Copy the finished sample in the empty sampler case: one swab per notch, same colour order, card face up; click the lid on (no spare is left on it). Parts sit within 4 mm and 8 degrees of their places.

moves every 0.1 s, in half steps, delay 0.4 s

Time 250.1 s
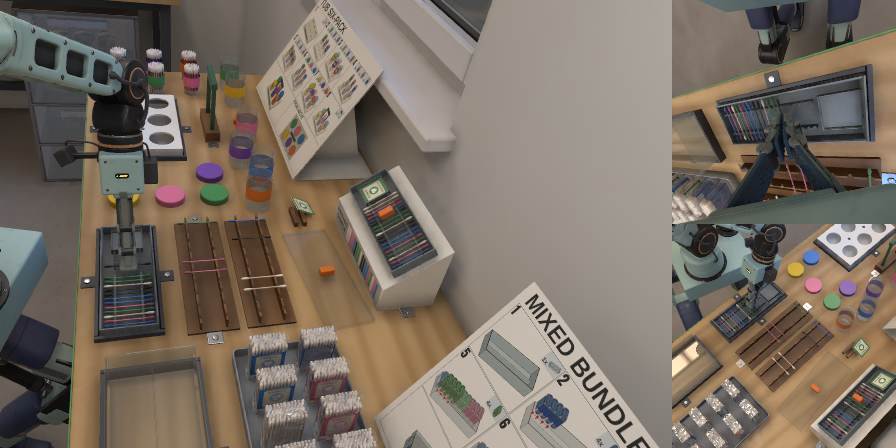C539 R446668411510594467472534590000e408562362

R501472501e502508482
R511464509504500502500e506510480
R522464520507500502500e507506490
R539476535508500503500e514498517
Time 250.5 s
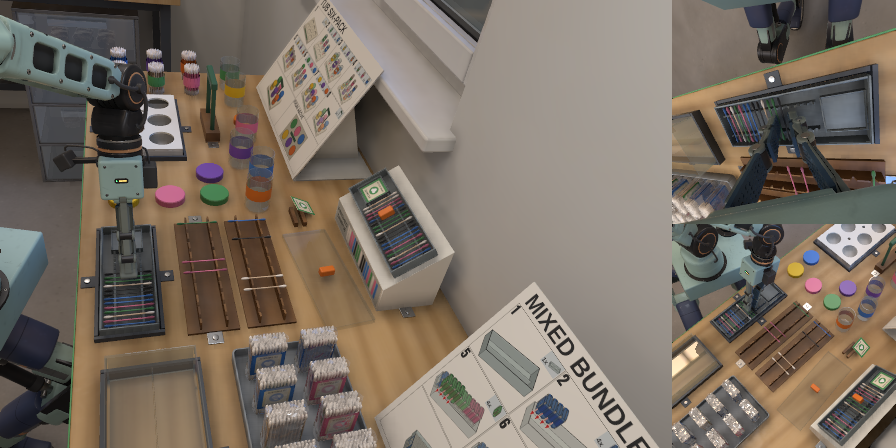C539 R446669411510594468472534590016e408562362

R555490552513500505500e524492540
R568498565513500505495e533492552
R572498570514500503500e545500551
R575500573514500503500e560512540
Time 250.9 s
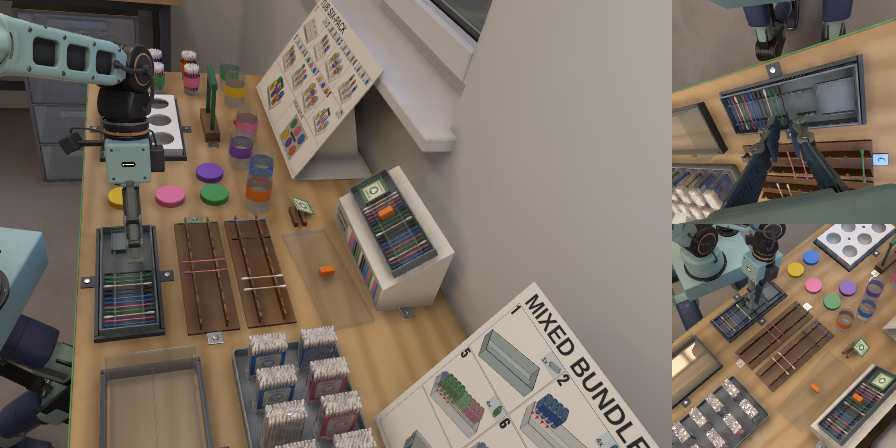C539 R448662413510595471472531591016e409564358

R573500571515500505500e570522530
R573500571517500503500e573532522
R573502568516500502500e574538520
R568506565516498502500
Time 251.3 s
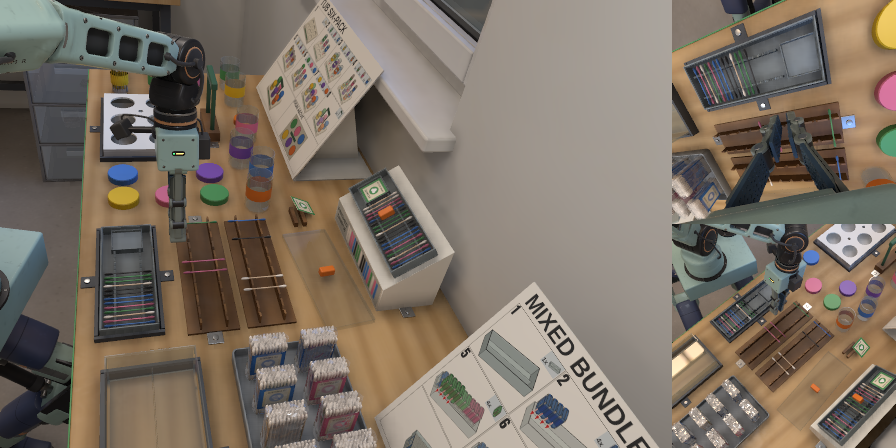C539 R464660428505598481471520594011e417563368

R562510560516498502500
R547516544513500502500
R529520528510500502500
R514514514
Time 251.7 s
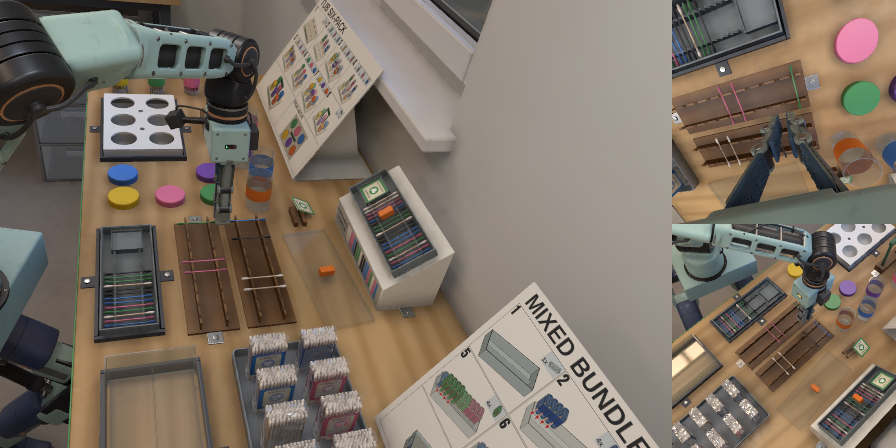C539 R480660442502600491471509595011e433570375

hold
hold
hold
R500514497
